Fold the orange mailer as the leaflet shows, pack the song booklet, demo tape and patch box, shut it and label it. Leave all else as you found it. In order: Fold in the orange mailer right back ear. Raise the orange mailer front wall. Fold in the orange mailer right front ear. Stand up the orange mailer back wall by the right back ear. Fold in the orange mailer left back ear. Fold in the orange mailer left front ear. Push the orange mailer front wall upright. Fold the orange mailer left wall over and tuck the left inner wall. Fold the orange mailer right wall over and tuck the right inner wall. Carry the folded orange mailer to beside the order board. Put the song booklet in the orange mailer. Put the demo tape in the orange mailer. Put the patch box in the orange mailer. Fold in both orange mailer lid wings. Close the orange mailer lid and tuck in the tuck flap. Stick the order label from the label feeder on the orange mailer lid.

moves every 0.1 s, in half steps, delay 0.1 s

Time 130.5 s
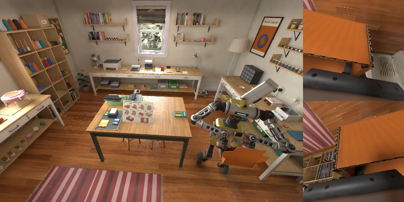C534 R661770413488582444598501480009e614722491 L716770402490583445598499480009e793734415

B556498466
B553498469
B549499471
B545499473
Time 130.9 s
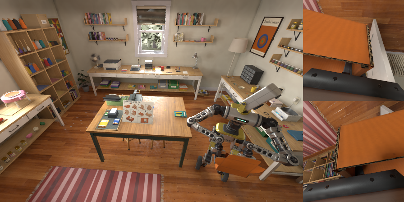C534 R641770399483582446596501471009e601722482 L695770383484583446595499470009e771734387

B540499476
B536499479
B531500482
R502500499 B525500485
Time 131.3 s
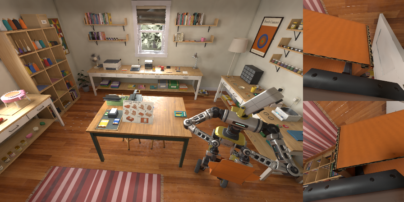C534 R626770390479582447593501464009e592722475 L679770370480583448593499464009e755734368

B520500488
L503498501 B515500491
B509500495
hold
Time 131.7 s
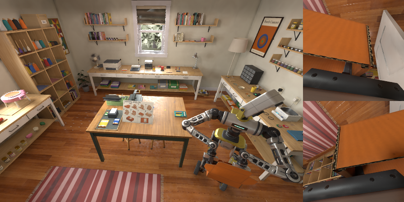C534 R619770386477582448592501461009e587722472 L671770364479583448592499461009e745734358

hold
hold
hold
R499500498501500502500
hold
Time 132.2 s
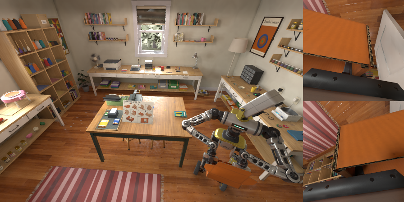C534 R619770386477582448592501461009e587722472 L671770364479583448592499461009e745734358

hold
R500500500
B502500499
B505500497
B509500494
B513500491
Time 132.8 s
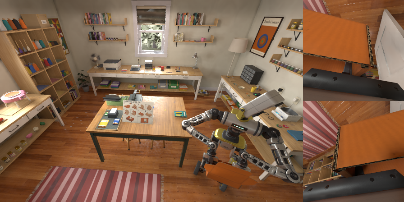C534 R618770386477582448592501461009e586722471 L670769364479583448592499460009e744734357

B517500489
B521500487
B524499484
B528499482
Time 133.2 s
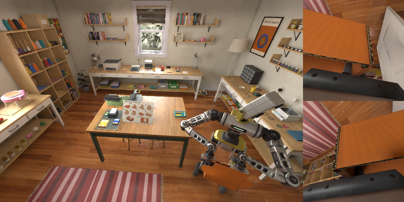C534 R612770383475582449591501458009e582722469 L663769359477583449591499458009e737734350

B532499480
B535500477
B539500474
B542499472
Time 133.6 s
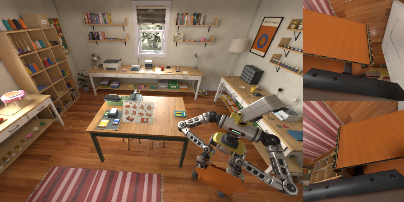C534 R599770378472582450588501453009e575722466 L648770352474583450588499452009e721734338

R498500501 B545498471
L498500501 B548498469
B552499467
B554499465
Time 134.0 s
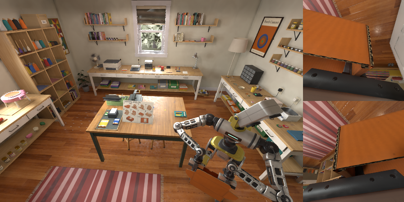C534 R580770373468582453583501445009e563722463 L626769342470583453583499444009e698734322

B557498463
B559497461
B562497460
B564498458
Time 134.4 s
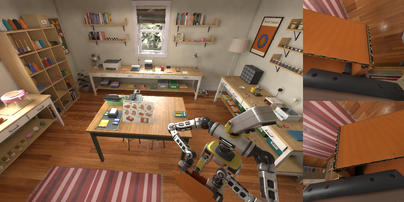C534 R555769369463582457577501436009e549722460 L598769333464583457576499435009e667734305

B566498457
B568497456
B570497455
L498500501 B571497454
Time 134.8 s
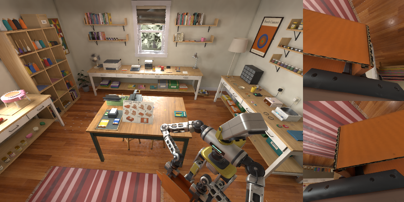C534 R526769367457582462568501427009e532722458 L564770326459583462567499426009e629734289

B572497453
B574497452
B575497451
B575497451
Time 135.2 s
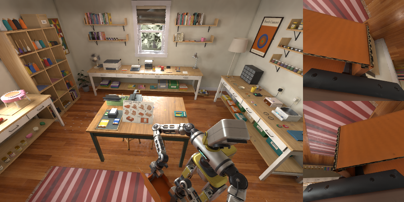C534 R494769370452582469557501418009e512722459 L526769323454583468556499417009e584734278

B575496451
B576496451
B577496450
B576497450
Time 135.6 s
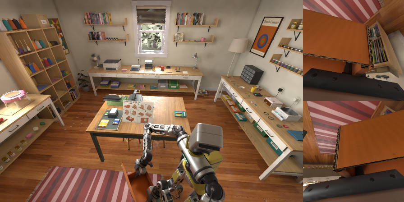C534 R461770377448582476544501410009e493722463 L485770327450583475543499410009e537734273

B576497451
B575497451
B575497451
B574497452
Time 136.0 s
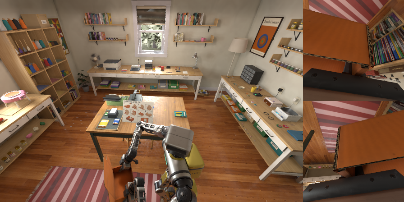C534 R430770389445582484530501405009e474722469 L446770336447583483529499404009e489734275

B573497453
B571496454
B570497454
B568497455
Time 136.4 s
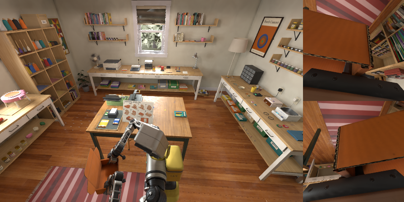C534 R401770406444582492516501401009e456722478 L410770350445583491515499401009e444734284

B566497457
B564498459
B562498460
R500500500501500502500 B560498461
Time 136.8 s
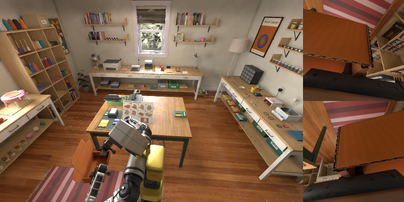C534 R378770424443582499503501400009e442722489 L379770368444583498502499400009e404734298

B558498462
B555498464
B552498466
B549499468
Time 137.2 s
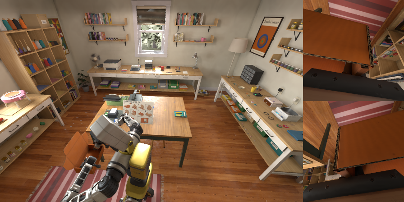C534 R358770444443582507490501401009e429722502 L352770389444583505489499401009e364734318

B546499470
B543499472
B539499475
B536499477
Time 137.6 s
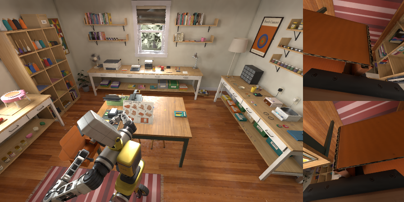C534 R347770458444582511482501402009e423722508 L336770403445583510481499402009e346734329

B532499479
B529500481
B525500484
R499500498 L501500497 B522500486
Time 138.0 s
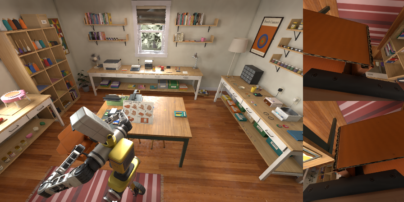C534 R338770471445582515476501403009e418722515 L325770416445583513475499403009e330734342

R499500498 B518500488
B514500491
B509500494
B505500496
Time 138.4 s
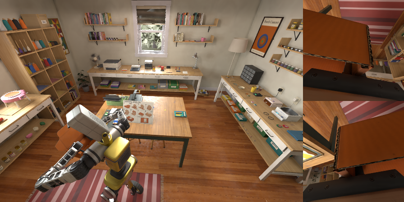C534 R334770477445582517472501404009e415722519 L318770423446583515472499404009e321734349

hold
hold
hold
B501500498
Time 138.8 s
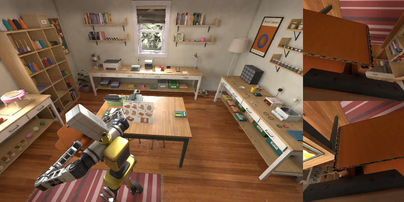C534 R333770478445582517472501404009e414722520 L317770425446583515471499404009e319734350

L500500500 B503500492
B505500485
B507500477
R501500502 L501500502 B509500470
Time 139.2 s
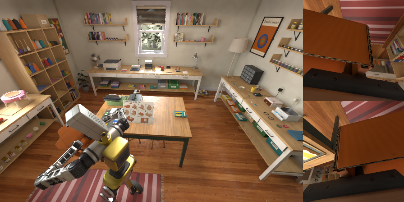C534 R334770481446582518469501405009e416722521 L317770427446583517469499405009e317734353

B511500463
B513499456
B515499450
B516499444
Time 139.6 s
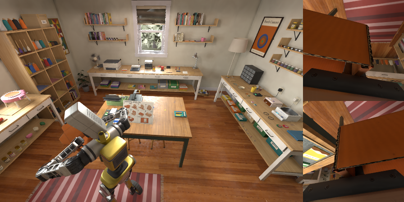C534 R340770492448582524459501409009e426722523 L317770441448583522459499409009e309734367

B518499439
B520499434
R501500502 L501500502 B521499429
B522498425
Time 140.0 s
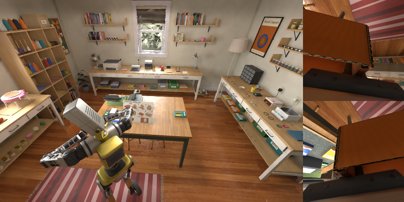C534 R352770510453582533443501418009e442722525 L320770464453583531443499418009e299734393

B523498422
B523498420
R500500500 B524498418
B524498417
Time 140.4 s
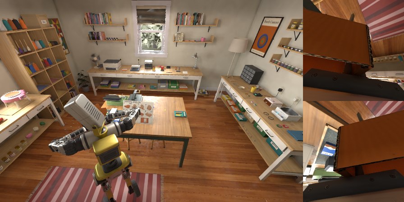C534 R372770530462582543426501433009e463722523 L330770492462583541425499433009e293734428

B525498416
B525498416
B524498417
B523499419
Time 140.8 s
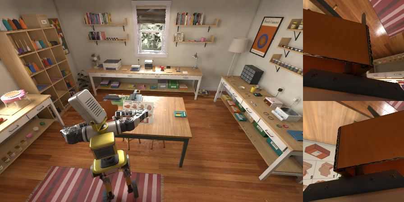C534 R398770544474582551411501454009e484722515 L348770519474583550411499454009e296734466

B523499421
B523499424
B522498428
B520498432
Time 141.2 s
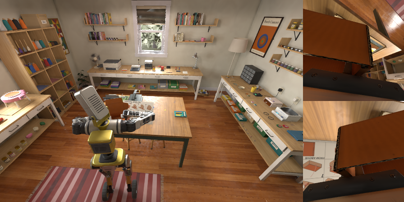C534 R425770552487582556403501476009e502722503 L371770539486583555403499477009e307734500

B518499436
B517499441
B516499447
B514499454
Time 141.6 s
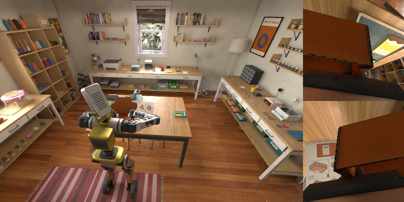C534 R448770553498582557400501496009e514722490 L392770551497583556400499496009e323734525

B511500461
R497498499502500499500 B509500467
L497500499 B508500474
R498500501 B506500482
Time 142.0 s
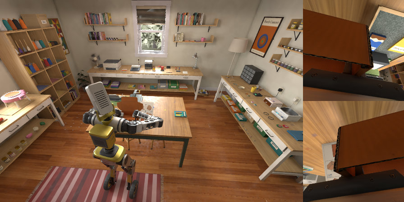C534 R463770551506582557400501508009e520722481 L407770556504583556400499509009e334734539

L498500501 B503500490
hold
hold
hold
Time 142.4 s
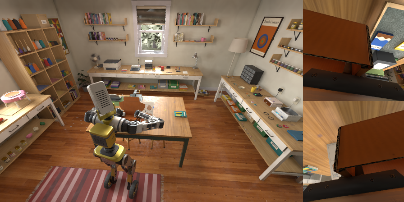C534 R467770551508582557401501512009e522722478 L411770558506583556401499512009e338734543

hold
R497540493 L498540494
R496580485502502499500 L495580489498502501500
R494598485 L496598491
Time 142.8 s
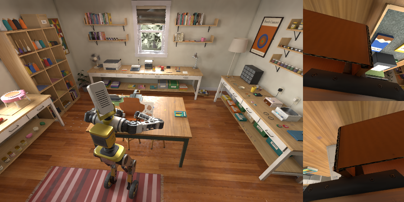C534 R466776550508582557401501512009e521724478 L411775557506583556401499513009e337735542

R497594493 L498594494e493530479
R498584496 L498584496e497524484
R499570498 L499570498e501520487
R499554498 L499554498e502516488
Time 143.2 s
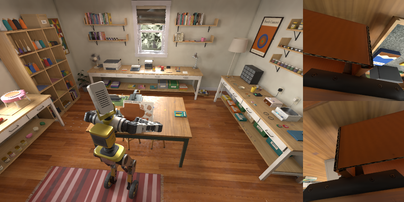C534 R466795548508582557401501513009e518733475 L410795556507583556401499513009e336742537

R500540500 L499542498e502514490
R500534500 L500534500e503512492
R500530500 L500532500e502510495
R500520500 L500520500e501504497
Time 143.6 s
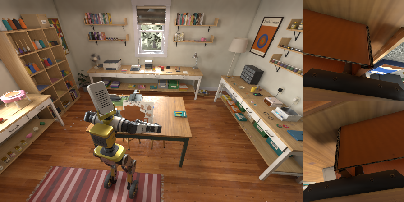C534 R466803548508582556401501513009e516738474 L410803556507583555401499513009e336745535

R500516500
L499514498504500500500
hold
hold
R500514500506500499521 L499514498506500499521
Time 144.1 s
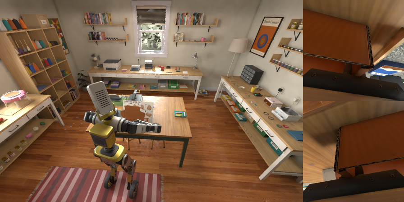C534 R466804548508583555401501513009e516737475 L410804556507584554401499513009e336745535

hold
hold
hold
L497512499
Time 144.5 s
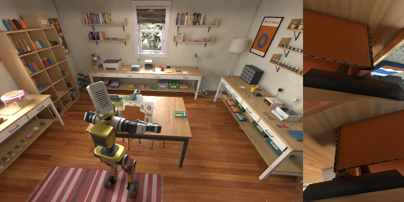C534 R466804548508583556401501513030e516737475 L410804556507584554401500514030e336745535

R501508497 L497506499
R500496496 L498494496
R499462487e514484496 L497458488
R498426479e524468494 L496420480
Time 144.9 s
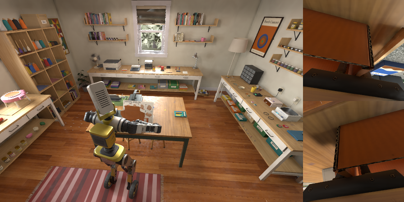C534 R466803548508583556401501513030e516737475 L410803556507584554401499514030e336745535

R499408477e527460491 L491402478498500501500
R505412476502496499500 L481408480492500501500
R530428478502488499500 L449438492484498503500
R557450480503482501508 L418470502477496503540e419456494
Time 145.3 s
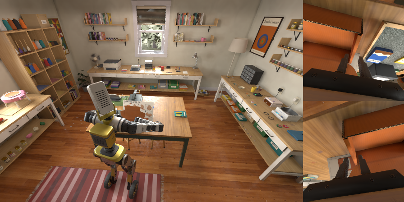C534 R466786543507582557401501512030e521730473 L408785551507585553401499514030e334740538

R577466482503478501500 L403494511477496503540e400450480
R586476483503478501500 L400506517479498502540e398450465
R586478483503478501500 L398512516479498502540e403448457
R583476482503478501500 L400512515479498502500e413444455
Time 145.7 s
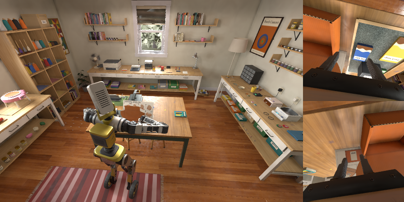C534 R481777539498581559400500497038e531718456 L389782553504592539401500512088e314730533

R580478483503478501500 L400510515478496501500
R572482486504482498500 L399506517477496501500
R548488490502488499500 L400504515477498503500
R524494496 L400504515479498502500
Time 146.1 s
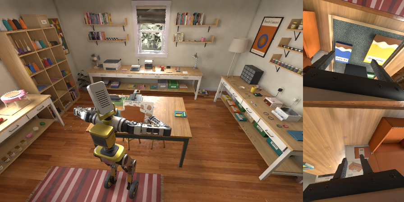C534 R498773536489579560402500482038e534709440 L367784556503597523400501510110e297718523

R510500498500498500500 L400510515479496502500
L407522516479496502500
R502502499 L435546511482498503500
L465562504486500502500
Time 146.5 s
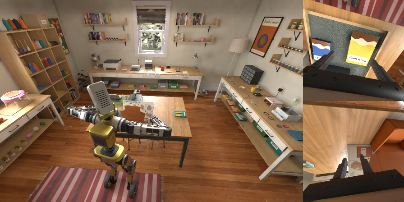C534 R501772535487579560402500479038e534707438 L346786559501600508400501507110e290710514

L487550501492500501500
L494524502496500502500
L498510501
L500506500
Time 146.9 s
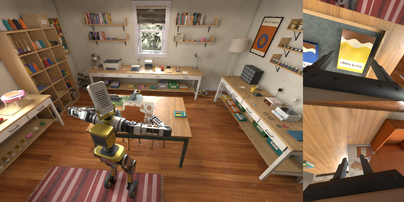C534 R501772535487579560402500479038e534707438 L341796560500600500400500507110e291713516

hold
hold
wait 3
L499498498
R499498498
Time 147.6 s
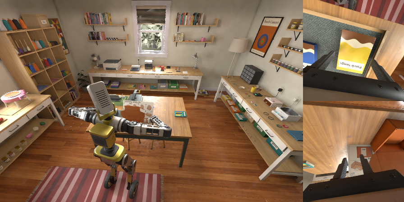C534 R501772535487579560402500479038e534707438 L341797560500600500400500507110e291713516

hold
R500500500
hold
L500502500
L499510503
L499522503
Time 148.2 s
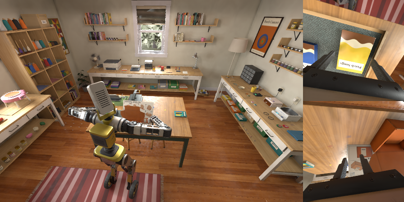C534 R501772535487579560402500479038e534707437 L341796560500600500400500507110e291713516

L499534503
L501538502
L500526500
hold
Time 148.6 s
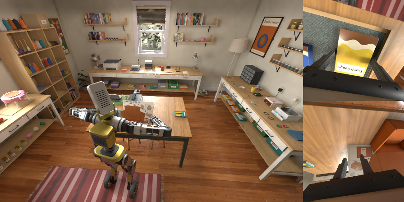C534 R501772535487579560402500479038e534707437 L340803560500600500400500507110e292716517

hold
L500500500500502500489
hold
L500500500
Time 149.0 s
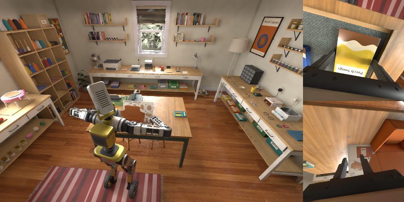C534 R501772535487579560402500479038e534707437 L340804560500600500400500508104e293716517

hold
L500500500500500500492
hold
hold
L500460500500504500500
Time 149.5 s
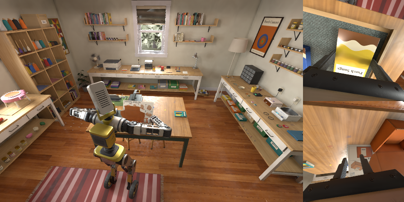C534 R501772535487579560402500479038e534707437 L341804560500600500400500508105e293716517

L506422499500512500500
L531416491500530500500
L556436478498544501500
L577456471498548501500
